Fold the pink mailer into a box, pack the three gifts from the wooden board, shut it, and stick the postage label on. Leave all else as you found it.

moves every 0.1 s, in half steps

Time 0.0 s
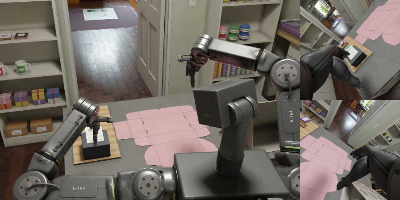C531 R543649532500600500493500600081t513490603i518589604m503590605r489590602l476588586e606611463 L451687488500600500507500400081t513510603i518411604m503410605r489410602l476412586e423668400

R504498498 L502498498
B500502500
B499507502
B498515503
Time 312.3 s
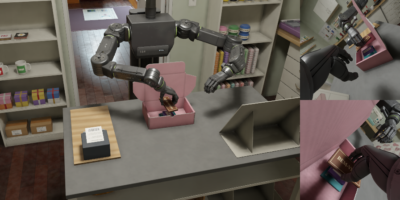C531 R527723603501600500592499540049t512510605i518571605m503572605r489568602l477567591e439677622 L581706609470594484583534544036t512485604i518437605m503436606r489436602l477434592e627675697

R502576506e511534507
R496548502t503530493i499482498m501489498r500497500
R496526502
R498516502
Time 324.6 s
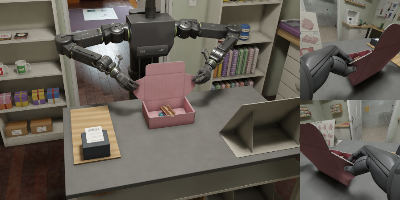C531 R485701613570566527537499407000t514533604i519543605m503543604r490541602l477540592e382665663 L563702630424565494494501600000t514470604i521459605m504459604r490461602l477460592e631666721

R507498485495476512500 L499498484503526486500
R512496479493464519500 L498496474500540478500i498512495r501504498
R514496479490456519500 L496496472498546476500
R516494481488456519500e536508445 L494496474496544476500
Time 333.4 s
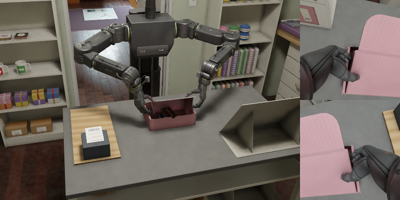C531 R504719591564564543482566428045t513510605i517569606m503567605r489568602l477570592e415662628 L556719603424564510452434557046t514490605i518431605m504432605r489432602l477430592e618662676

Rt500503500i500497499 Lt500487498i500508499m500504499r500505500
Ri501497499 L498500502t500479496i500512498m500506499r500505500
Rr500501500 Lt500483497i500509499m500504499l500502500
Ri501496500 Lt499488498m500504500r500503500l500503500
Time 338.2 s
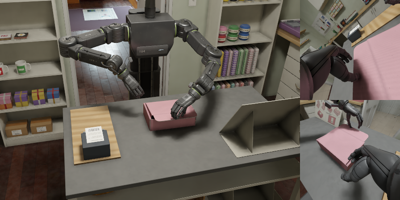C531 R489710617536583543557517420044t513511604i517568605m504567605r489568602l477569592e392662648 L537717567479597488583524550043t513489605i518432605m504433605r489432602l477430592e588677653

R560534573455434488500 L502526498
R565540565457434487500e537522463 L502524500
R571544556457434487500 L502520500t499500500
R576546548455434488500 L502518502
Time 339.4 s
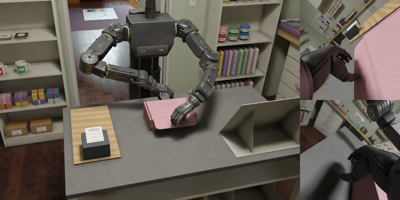C531 R526734633525597505595474518044t513511604i517568605m504567605r489568602l477569592e423676627 L537727566479597488583524550041t509486604i518432605m504433605r489432602l477430592e585682653

R509502483 L497524512
L495528516t505505501
L495526518t506506501
L495520518
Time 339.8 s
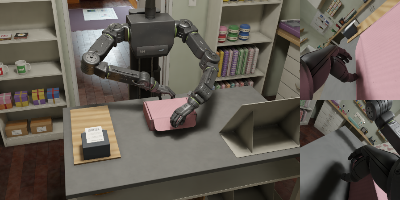C531 R527734631525597505595474518044t513511604i517568605m504567605r489568602l477569592e424676626 L536730568479597488583524550042t510487604i518432605m504433605r489432602l477430592e586684654

Lt506506501
L502504500500498502500t505505501
L508488475500494502500t505505501
Rl499501500 L512472451500490500500
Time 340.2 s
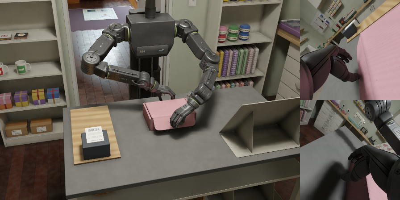C531 R527734631525597505595474518044t513511604i517568605m504567605r489568602l478569592e424676626 L537731568479597487583524551045t514490605i518432605m504433605r489432602l477430592e585684654

L515450437500488500500
L515440441500490500500t501502500
Rl498500500 L509454463t499500499
Lt497497499
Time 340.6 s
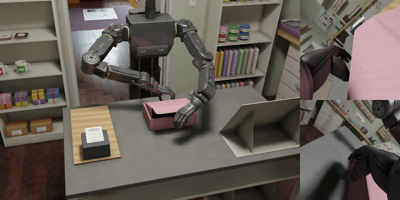C531 R527734631525597505595474518044t513511604i517568605m504567605r489568602l478570592e424676626 L539723557479597487580524555048t516493605i518432605m504433605r489432602l477430592e574677647

Lt497496499
Lt497497500
Rl499500499
hold
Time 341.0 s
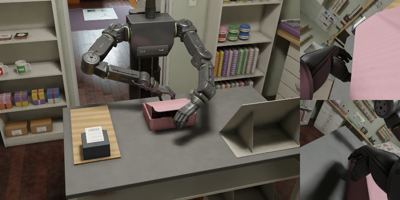C531 R527734631525597505595474518044t513511604i517568605m504567605r489568602l477569591e424676626 L539722557480597487580524555044t513489604i518432605m504433605r489432602l477430592e573676647

hold
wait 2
R502498504 L501496508
Rl500501501 L501496510
hold
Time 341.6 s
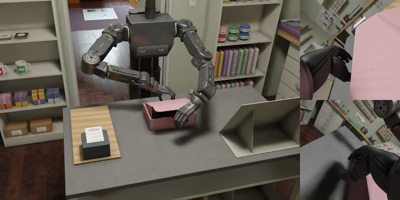C531 R527734631525597505595474518044t513511604i517568605m504567605r489568602l477570591e424676626 L539722557480597487580524555044t513489605i518432605m504433605r489432602l477430592e574677647

R500500504l500500501
R500500504
Rl500499500
hold
L497484512500506500500
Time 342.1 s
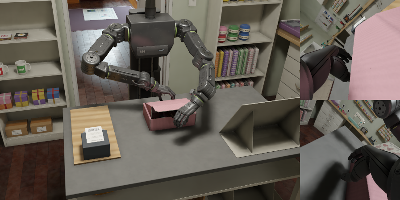C531 R527734631525597505595474518044t513511604i517568605m504567605r489568602l477569592e424676626 L539722557480597486580524555044t513489605i518432605m504433605r489432602l477430592e575677647

L494466521500512500500
L490450527500518500500e518478501
L490448531500520500500e520474500
L491460533502520500500
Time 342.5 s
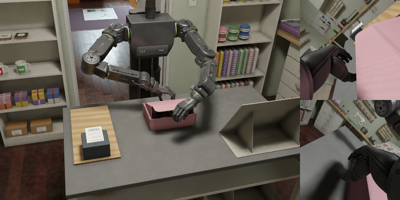C531 R527734631525597505595474518044t513511604i517568605m504567605r489568602l477569592e424676626 L538715560479597488584524548044t513489605i518432605m504433605r489432602l477430592e578674648

L491478537504520502500
L491496539508520503500
L491508539512522505500
L492518545517522507500
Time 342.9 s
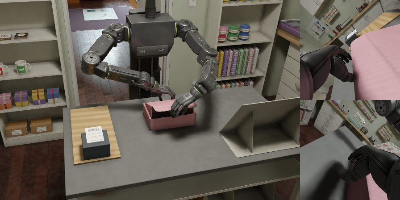C531 R527734631525597505595474518044t513511604i517568605m504567605r489568602l478569592e424676626 L536713566477597495589524538044t511489604i518432605m504433605r489432602l477430592e580673648

L488528551521522506500
L486538555523520506500t504501500
R500498500500500500500 L486546555521518508500t505501500
Rl495501500 L492540553513506513500t505502500
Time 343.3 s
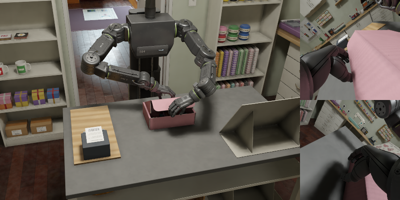C531 R527734632525597505595474519044t513511604i517568605m504567605r490568602l481570591e424676626 L534719575473596510593523530044t511488604i517431605m504433605r489432602l477430592e577676648

Rl494501500 L496526550504490520500t504501500i501502501
L501522540496482524500t503501500
Rl493500500 L504528530492480525500
R502498500 L503526518494486521500i501502500
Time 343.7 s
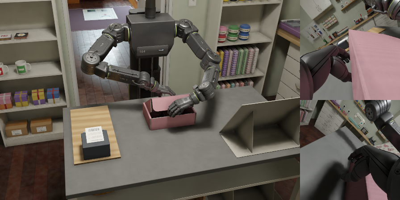C531 R527734632525597505595474519044t513511604i517568605m504567605r489568602l479570591e424676626 L534723581461592508587534536043t513488604i518433606m504433605r489432602l477430592e588685656

L501520510t502502501i500500499
hold
Rl495501500 L494518502500498502500t503507502i500499500
R500500496 Lt503509501
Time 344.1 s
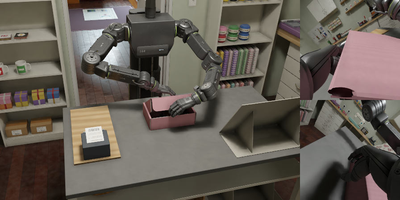C531 R528734632525597505595474519044t513511604i517568605m504567605r489568602l478569591e424676626 L535723582457590505584538538038t512484604i518433605m504433605r489432602l477430592e590687658

Lt503510501
R500496496l494501500 Lt504511501
R492462501492500497500 Lt504512501
R484416503482500495500 Lt504513501
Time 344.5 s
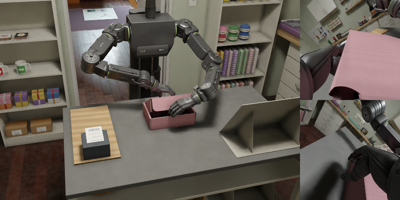C531 R527731632526596502594474520044t513511604i517568605m504567605r489568602l476569591e424675626 L535723582457590505584538538039t513484604i518433605m504433605r489432602l477430592e590687657

R481384490473500492500l494501501 Lt504514501
R483380467469500492500l500501500 Lt503514501
R493392436467500493500l503500500 Lt503515501
R501410412467498493500e492446499 Lt503516501
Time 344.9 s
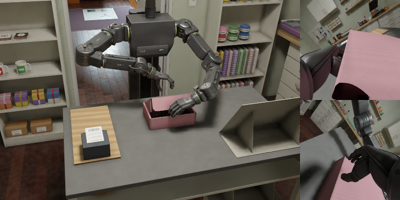C531 R525711624530594485593474525044t513511604i517568605m504567605r489568602l475570592e417665627 L534723582457590505584538538040t513485604i518433605m504433605r489432602l477430592e590687657

R509444393469498492500l503500500 Lt503516501e498506502
R514476382469498490500 Lt503517501
R514506401 Lt503518500
R510524431494500498500 Lt503519500
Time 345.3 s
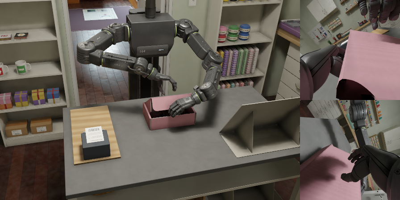C531 R527707606534589471592474530044t513511604i517568605m504567605r489568602l477570592e419662626 L534723582457590505584538538040t513485605i518433605m504433605r489432602l477430592e590686657

R507530457506502502500 Lt503519499
R506528471516502505500 Lt503520499
R506532475520500504500
R508536475523500506500 Lt504520499
